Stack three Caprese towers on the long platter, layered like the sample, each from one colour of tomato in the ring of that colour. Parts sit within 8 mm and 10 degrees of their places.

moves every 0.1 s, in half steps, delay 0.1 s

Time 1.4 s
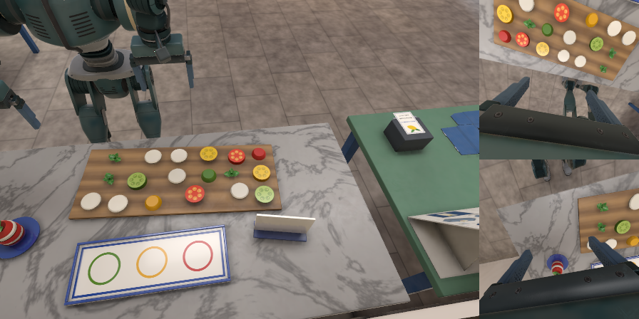C555 R359631361499600499599501513110e290586387 L458616385499600501401500487110e483559456

hold
B500501500
B501503500
B501506499
B502509499
B503512499
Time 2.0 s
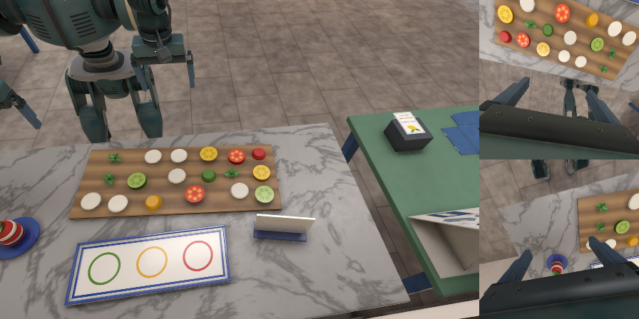C555 R361631361499600499599501513110e292586387 L460616384500600501401500487110e485559455

B504515499
B504518498
B505521498
B505523498
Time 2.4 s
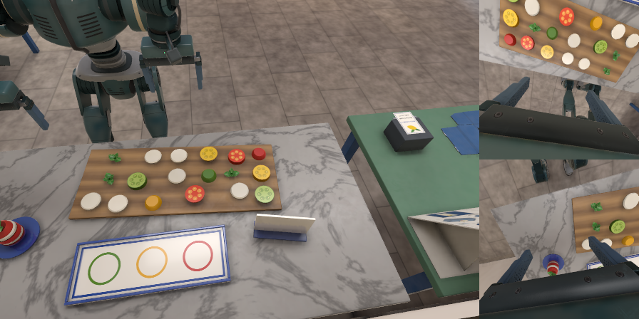C555 R367631360499600499599501513110e299586386 L466616383500600501401500487110e492559454

B506525498
B506528497
B507531497
B507533497
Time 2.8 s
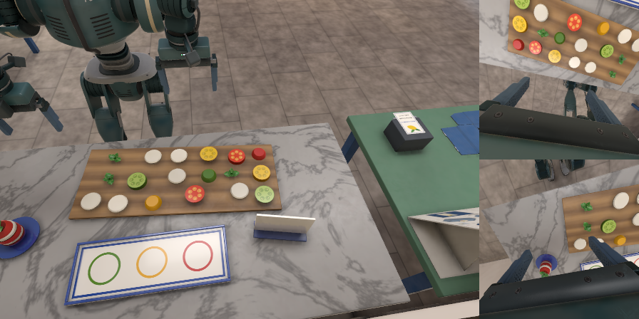C555 R377631359499600499599501512110e310586386 L477616381500600501401500488110e503559452

B508534497
B509535497
B509537497
B509539496
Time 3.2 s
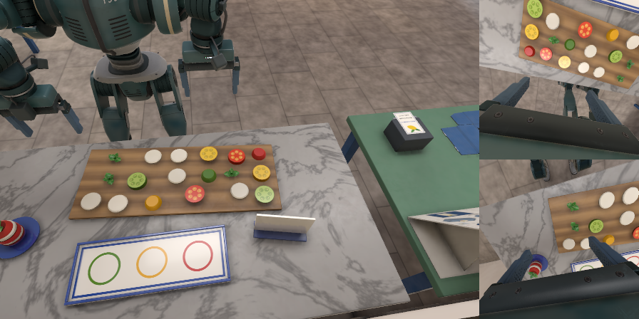C555 R391631357499600499599501511110e324586384 L490616379500600501401500489110e518559449

B509540496
B509540496
B509541496
B510541496
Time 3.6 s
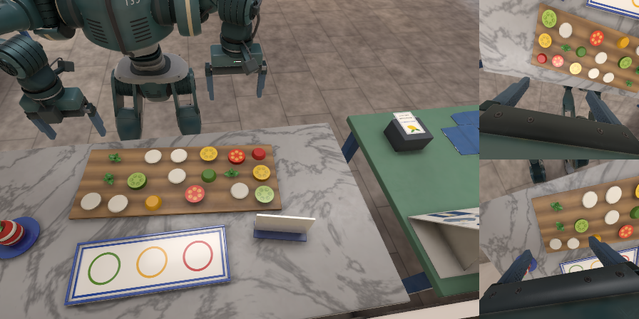C555 R407631355499600499599501510110e340586383 L506616376499600501401500490110e535559446

B510542496
B510541497
B509541496
B509540496
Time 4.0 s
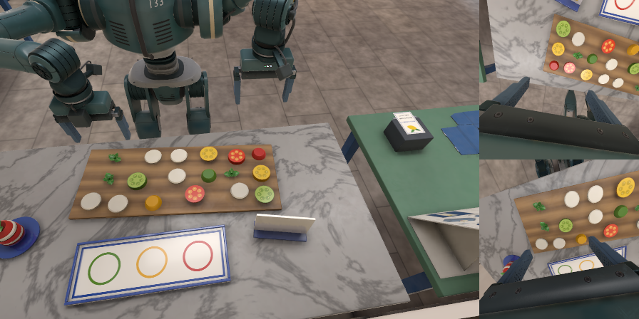C555 R423631353499600499600501509110e357586382 L523616373499600501400500491110e552559442

B509540496
B509539497
B509538497
B509536497
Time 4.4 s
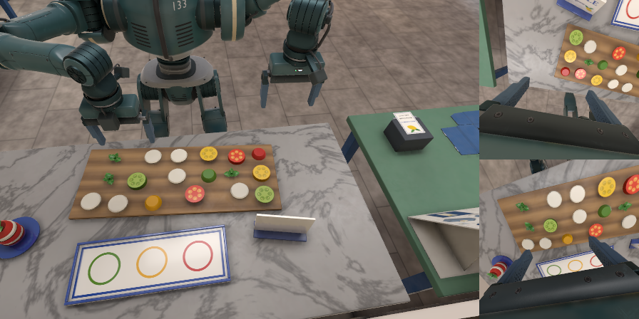C555 R438631351499600499600501508110e372586380 L539616369499600501400500492110e568559438

B508535497
B508533497
B507531497
B507528497
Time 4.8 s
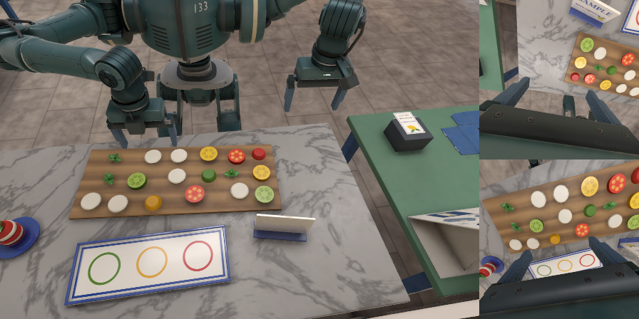C555 R452631348499600499600501507110e386586379 L552616366499600501400499493110e582559435

B506526497
B506524498
B505522498
B504519498
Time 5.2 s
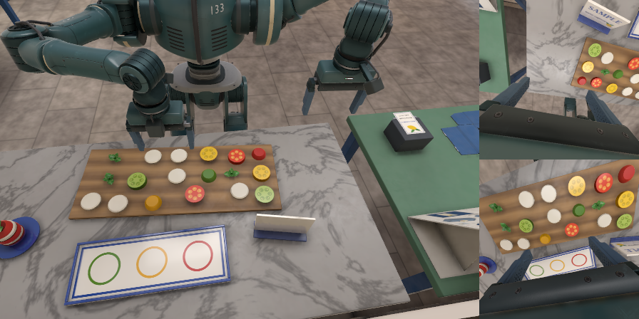C555 R462631347499600499600501506110e395586377 L562616364499600501400500494110e592559432

B503516498
B503513499
B502510499
B502507500
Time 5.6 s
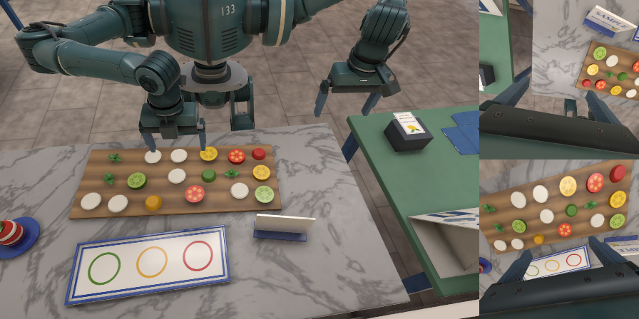C555 R468631346499600499600501506110e401586377 L568616362499600501400499494110e598559431

hold
hold
hold
hold
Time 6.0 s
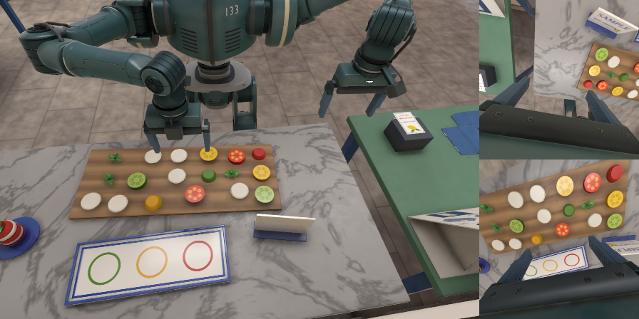C555 R469631345499600499600501506110e402586377 L570616362499600501400500494110e599559431

hold
R502506504502510500463 L510500502
R502512510504524500500 L522500507
R505522518506544500500 L546500513
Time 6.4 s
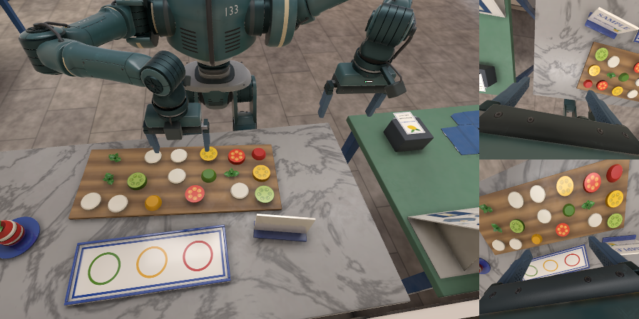C555 R469631346499600500600501501106e402586377 L571616362500600501400500494110e600559432

R509528526508562498500 L565500520
R511534530510574496500 L581500527
R511538532512580496500 L587498527
R513540532512582494500 L583498527
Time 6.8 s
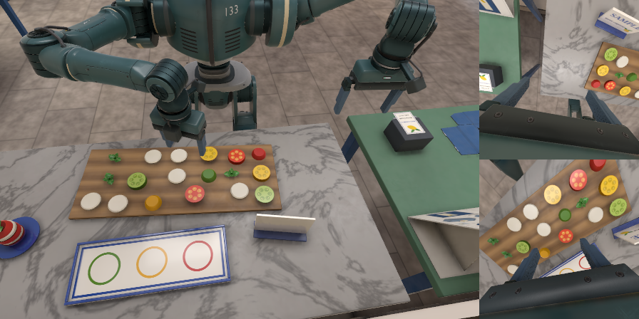C555 R471637351502600506590500457073e400589377 L585616367499600500400499494110e606566440

R513540532510582492500 L575500522
R513538530508582490500e472512509 L555500518
R513538528506582490500 L534500511
R511538528504582490500 L516500505
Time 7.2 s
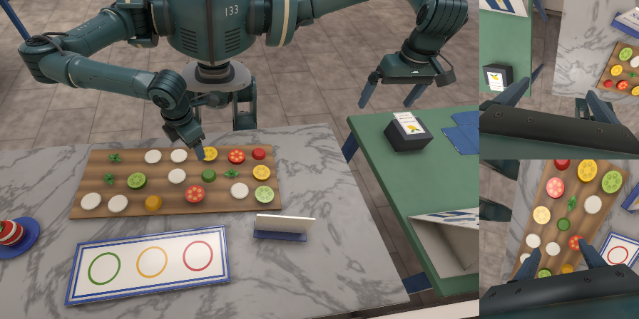C555 R474646358513599508551500414073e395593378 L598616371499600501400499494110e610571445

R511538528504582488500
R513538526502582488500
R513538524500584488500
R511540526498584488500
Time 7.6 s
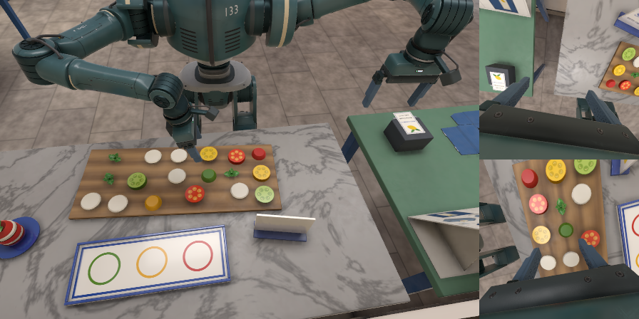C555 R476654364523597499495500400073e390596380 L600616372499600501400499494110e610571445

R509540526498582490500
R509538524496582490500
R509538522494582490500
R505540524492584492500
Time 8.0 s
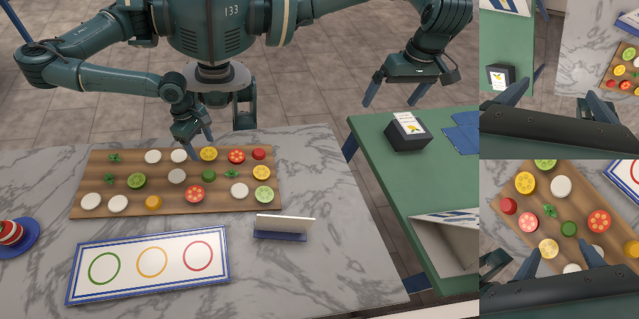C555 R478662369525595481440500420073e391600379 L600616372499600501400499494110e610571445

R503538524490584494500e549528480 Le500500498
R503536524490580496500
R503534522490572496500 L500500500
R501526518494554498500
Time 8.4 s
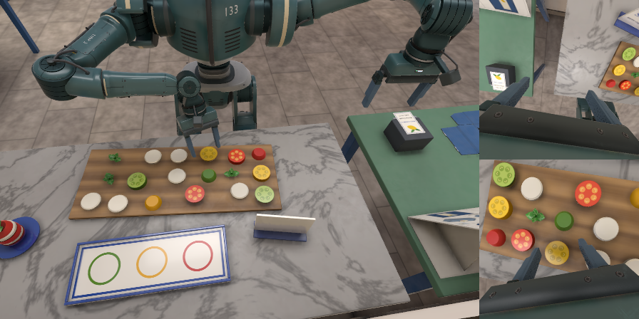C555 R479671374512592461404500471073e402607375 L600616372499600501400499494110e610571445

R500516512496536500500
R500506504498518500500
hold
hold
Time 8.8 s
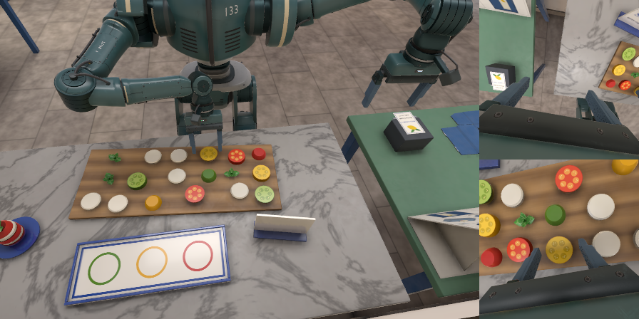C555 R479673376505591458401500488073e407611374 L599616372499600501400499494110e610571445

R502510498
R506520498
R506522500
R502518500
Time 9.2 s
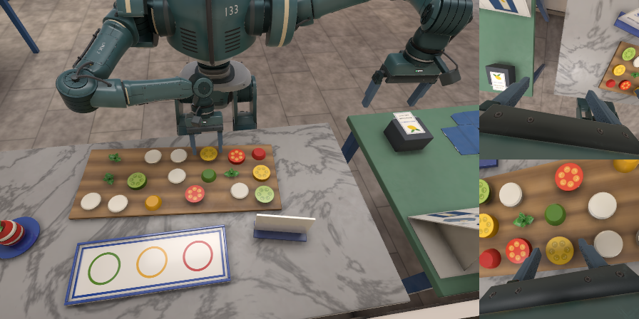C555 R480675375505591458401500487073e407612374 L599616372499600501400499494110e610571445

hold
R500504500
hold
hold
R500504500498500500500
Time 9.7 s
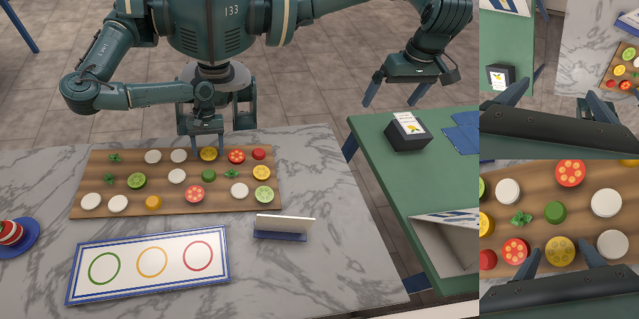C555 R480677375505591458401500487073e407613374 L599616372499600501400499494110e610571445

R500510500
R500512500
R500510500
hold
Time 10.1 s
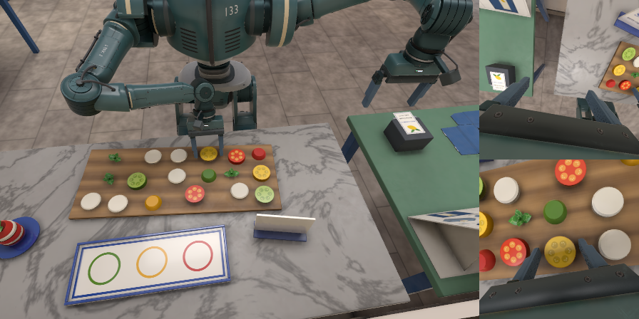C555 R480679375505590458401500487073e408615374 L599616372499600501400499494110e610571445

hold
R500500500500500500481
hold
hold
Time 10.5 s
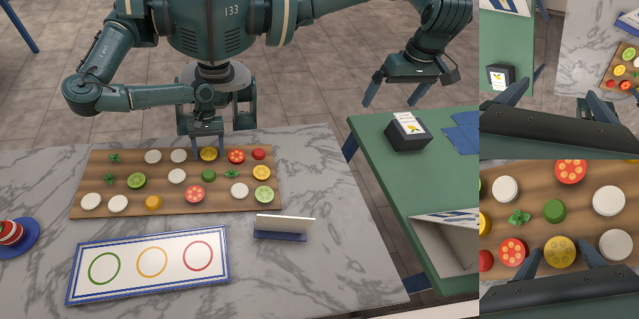C555 R480679375506590458401500487067e408615374 L599616372499600501400499494110e610571445

hold
hold
hold
hold
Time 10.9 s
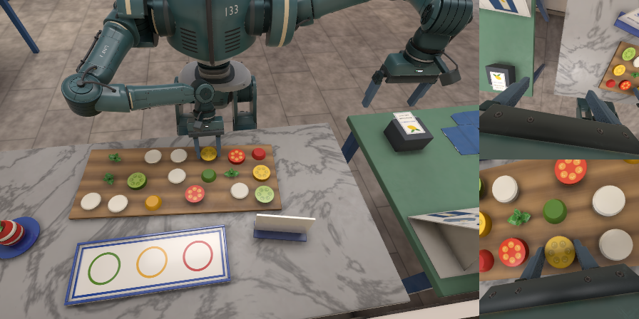C555 R480679375506590458401500487054e408615374 L599616372499600501400499494110e610571445

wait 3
R500488500e506486498
R500474498
R495454480
R483444457
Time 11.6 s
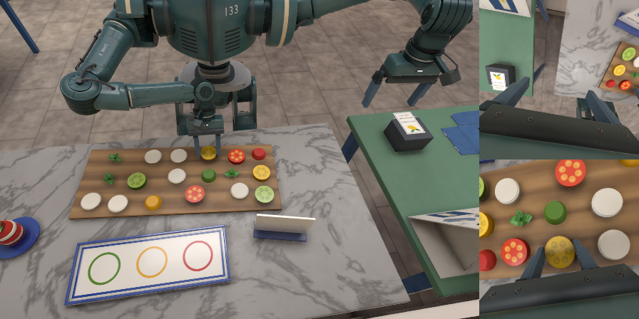C555 R480676375505590458401500487054e407611374 L600616372499600501400499494110e610571445

R474452429
R467468411
R463480401
R461486401e462478515
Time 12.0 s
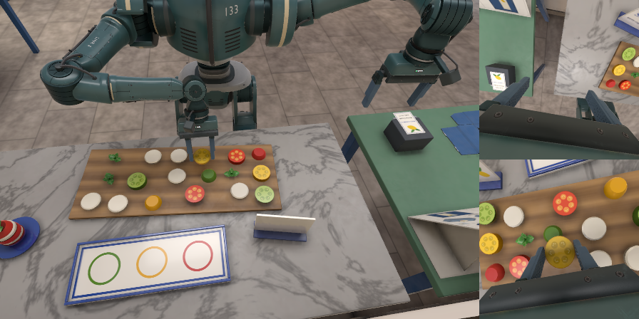C555 R475667360505590458401500487054e397605377 L599616372499600501400499494110e610571445

R461494401
R461498399
R461502401
R461506401
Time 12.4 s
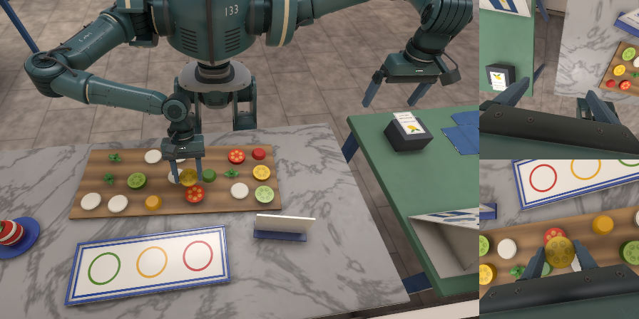C555 R466666336505591458401500487054e391603379 L599616372499600501400499494110e610571445

R463510401
R463512401
R463516403
R463520405
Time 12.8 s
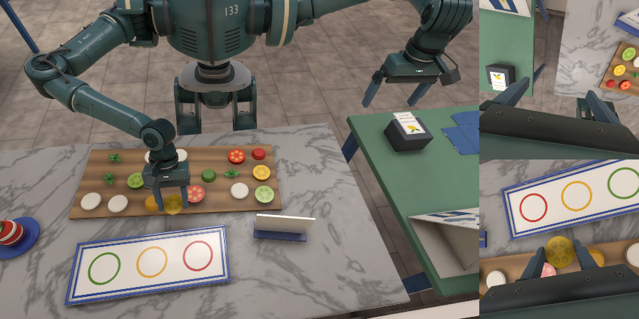C555 R458668316505591458401500487054e393605378 L599616372499600501400499494110e610571445

R465522409e530510487
R471520417
R478516439
R487512464
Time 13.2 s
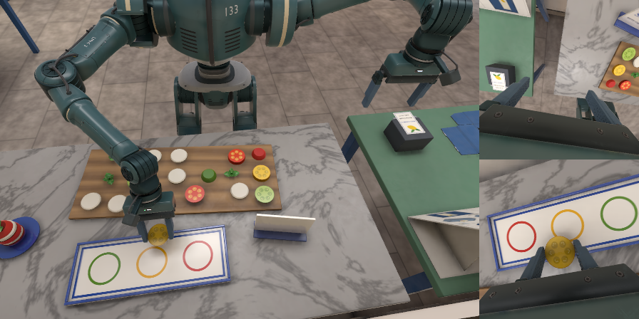C555 R452672300505591458401500487054e399608376 L599616371499600501400499494110e610571445

R495504484
hold
hold
R498504490
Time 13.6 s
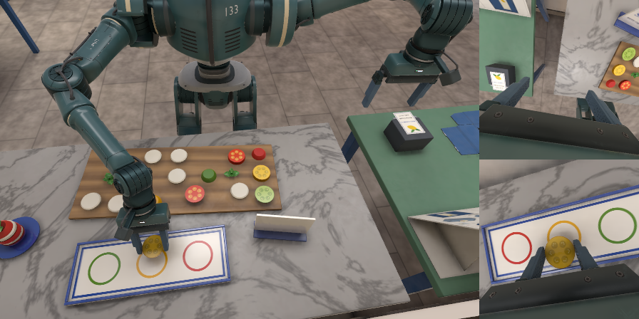C555 R450673297505591458401500487054e400609376 L599616372499600501400499494110e610571445

R493508478
R493516470
R493522470
R495524478
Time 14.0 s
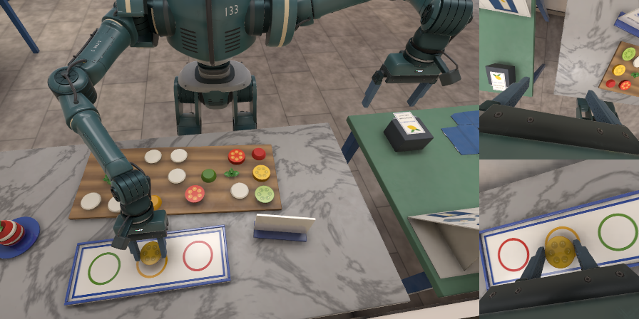C555 R449676291505591458401500487054e404611375 L599616372499600501400499494110e610571445

R494524490498502500500
R498518496
R500510498
R500504500
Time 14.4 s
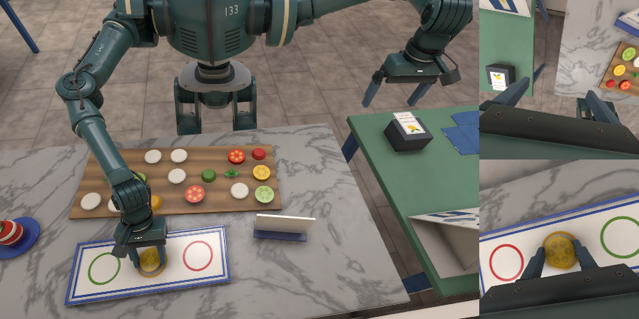C555 R449680290505590458401500488054e406613374 L599616372499600501400499494110e610571445

R500502500500500500519
hold
R500502500
hold
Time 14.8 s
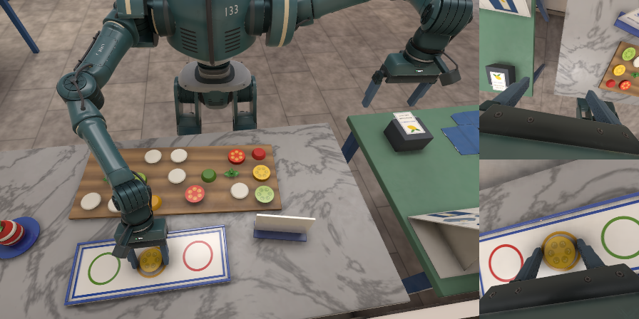C555 R449680290505590458401500488073e406614375 L599616372499600501400499494110e610571445

hold
hold
R500488500
R502472504
R509456520500498500500
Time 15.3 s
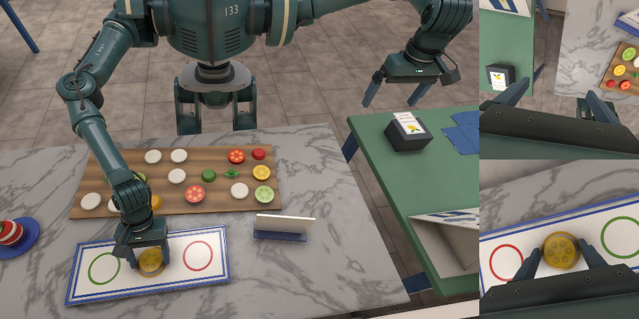C555 R449678290505590458401500488073e405612375 L599616371499600501400499494110e610571445

R523448543502494500500
R534458567502492500500
R543474583500490500500
R547490594500490500500
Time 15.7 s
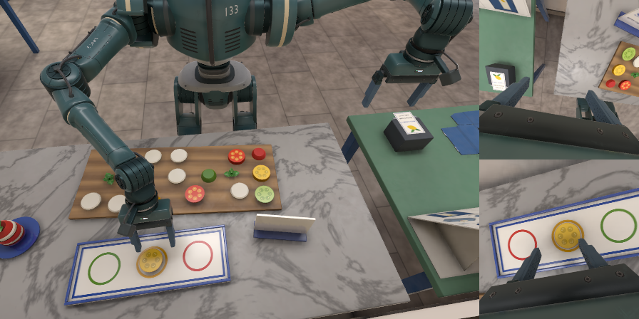C555 R456669305508590458402500482073e397607377 L599616372499600501400499494110e610571445

R549496596502490500500
R549504596502490500500
R547512594502490500500e496498502
R545518589502490500500
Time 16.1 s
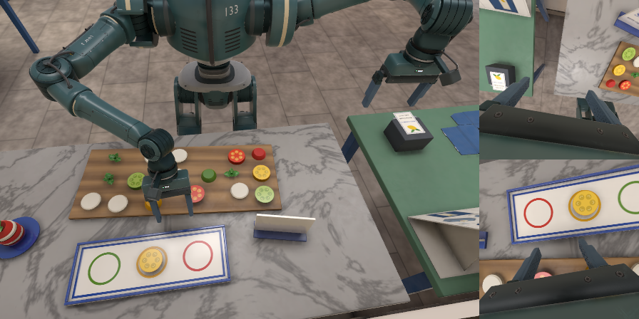C555 R465670322510591459403500476073e394606378 L599616372499600501400499494110e610571445

R541520581502490500500
R534524565502492500500
R526524549
R515522528500498500500
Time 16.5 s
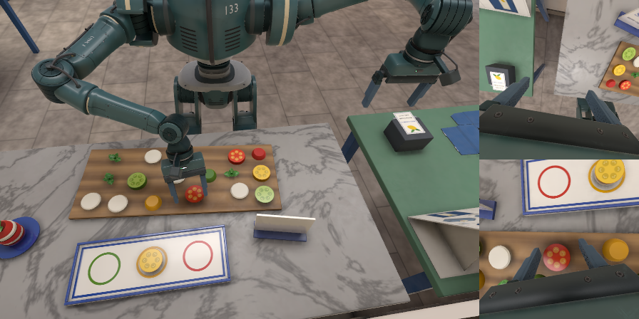C555 R472674336512591460404500471073e395608378 L599616372499600501400499494110e610571445

R506518514500498500500
R502510502
R500504500
hold
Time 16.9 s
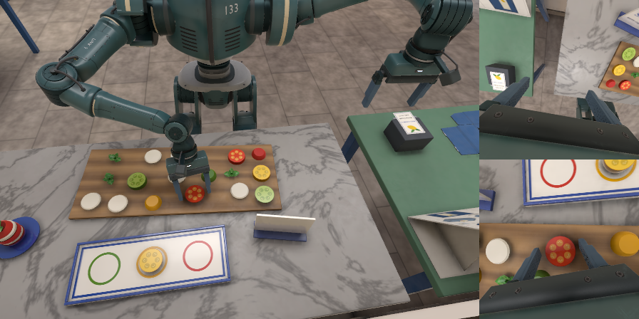C555 R473677338512591460405500470073e395609378 L599616372499600501400499494110e610571445

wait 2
R500506500
R500510500
R500512500
R500510500
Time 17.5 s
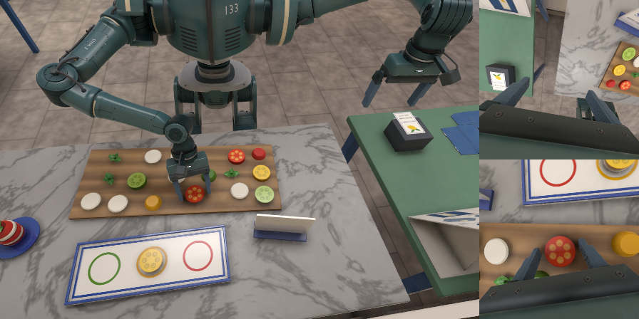C555 R473678338512591460405500470073e395610378 L599616372499600501400499494110e610571445

hold
hold
hold
R500500500500500498480
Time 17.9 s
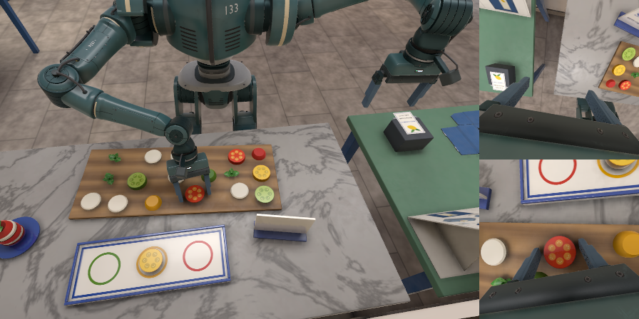C555 R473679338512591460405500470073e395611378 L599616372499600501400499494110e610571445

hold
R500502500500500500500
Re504490496
hold
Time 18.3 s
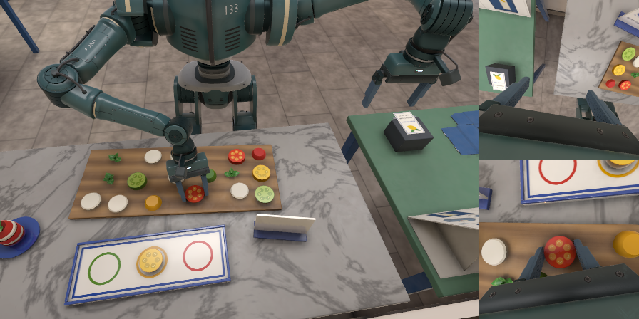C555 R473679338513591460405500470056e395610378 L599616372499600501400499494110e610571445

hold
hold
R500500500
hold
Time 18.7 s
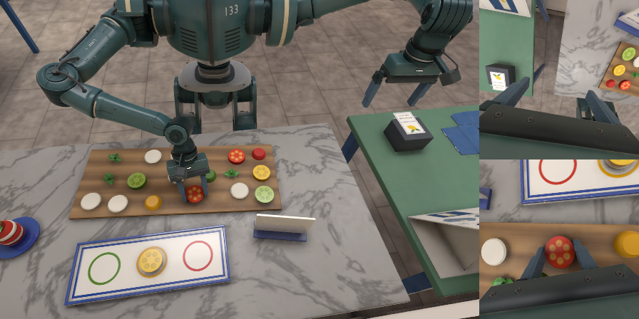C555 R473679338513591460405500470054e396610378 L599616372499600501400499494110e610571445

hold
R500490500
R500478496
R503462478
R505456458
R510466432
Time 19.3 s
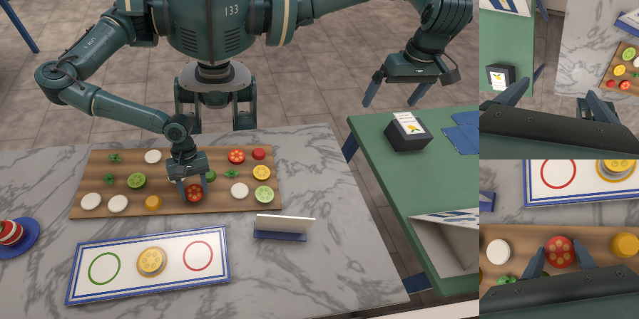C555 R473674335513591460405500470054e396606377 L599616372499600501400499494110e610571445

R513486414
R513502402
R513508402
R511510410
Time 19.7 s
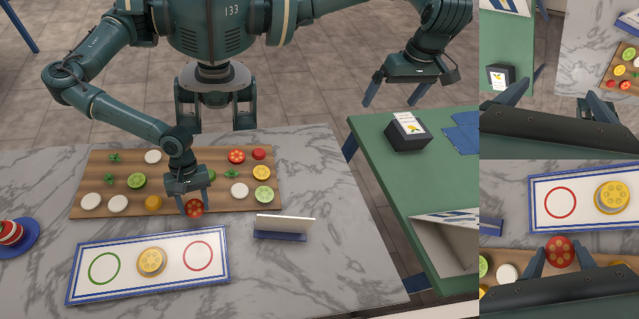C555 R475672317512591460405500470054e406608374 L599616371499600501400499494110e610571445

R508508422
R508506442
R505504464
R503502484
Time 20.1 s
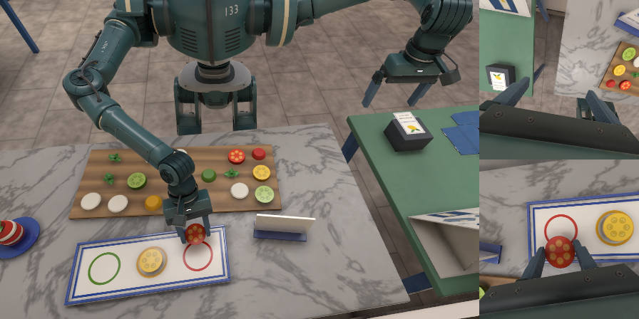C555 R477673303512591461405500470054e415610372 L599616371499600501400499494110e610571445

R500500494
hold
hold
R502504488
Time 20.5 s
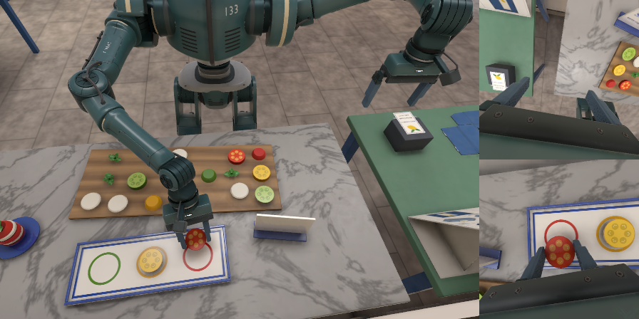C555 R477673301513591460405500470054e415610372 L599616372499600501400499494110e610571445

R503508476498500500500
R505516468
R503522468
R503526476
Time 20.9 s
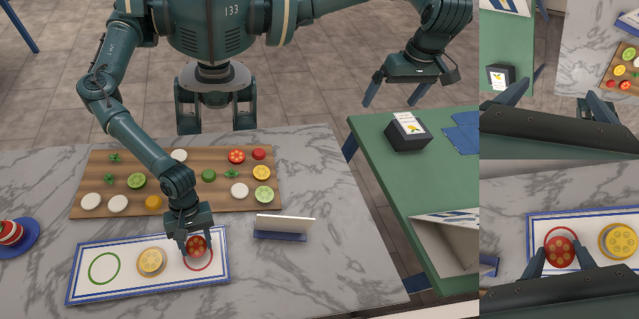C555 R478676296513591460405500470054e421613372 L599616372499600501400499494110e610571445

R502524486
R502518496
R500512498
R500506500
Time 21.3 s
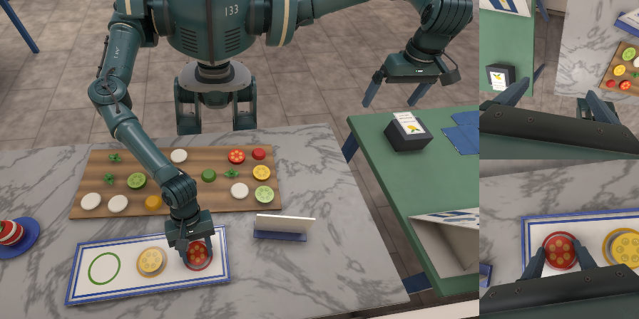C555 R478680294513591460405500470054e424615373 L599616372499600501400499494110e610571445

R500502500500500500519
hold
hold
R500500500
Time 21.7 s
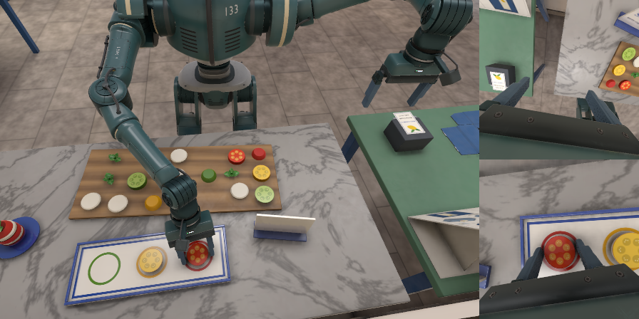C555 R478681294513591460405500470072e425615373 L599616371499600501400499494110e610571445

hold
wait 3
R500486500
R502466502
R516438515500498500500
